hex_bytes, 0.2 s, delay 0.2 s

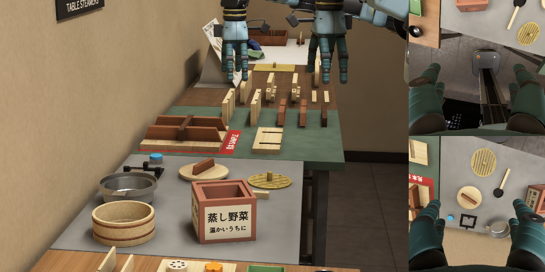R 76 324 1749, 0 100 0, 9 0 -100, 112, tips 19 -66 131, 19 66 131, -19 66 131, -19 -66 131. L 261 270 1449, 0 100 0, -9 0 100, 112, tips 19 66 131, 19 -66 131, -19 -66 131, -19 66 131. Base. Camera 1471, 0 27 96, 100 1 0

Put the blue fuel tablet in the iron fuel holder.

8077F67FD8008008000008008008008008008008008008008008008007F98077FD800800800000800800800800800800800800800800800800A4075B93C
